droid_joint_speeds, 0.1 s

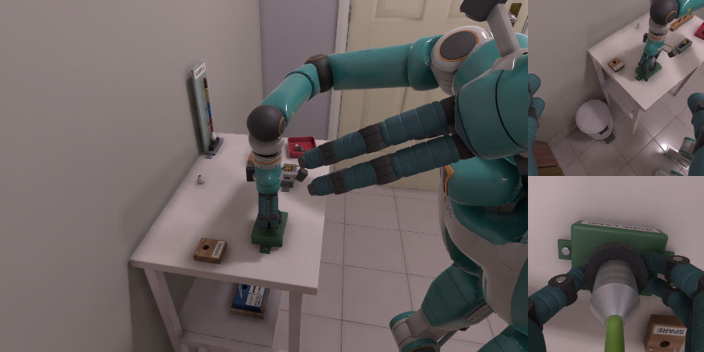R joints 65 63 -52 112 -104 91 160, 439 -228 57, 0 0 -100, 19 98 0, 49, tips 0 -34 145, 12 32 146, -12 32 146. L joints 75 69 -5 134 -81 82 -70, 383 105 424, 43 -67 -61, -87 -48 -10, 126, tips 0 75 145, 12 -74 147, -12 -74 147. Torso joints 452. Base. Camera 518 350 584, -10 -81 -58, -99 15 -4

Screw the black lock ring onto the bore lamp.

[0.00, 0.00, 0.00, 0.00, 0.00, 0.00, 0.00, 0.73, 0.000, 0.000, 0.000, 0.000, 0.000, 0.000, 0.000, 0.000, 0.000, 0.00, 0.00, 0.00, 0.00, 0.00, 0.00, 0.00, 0.00, 0.000, 0.000, 0.000, 0.000, 0.000, 0.000, 0.000, 0.000, 0.000, 0.000, 0.000, 0.000, 0.00]
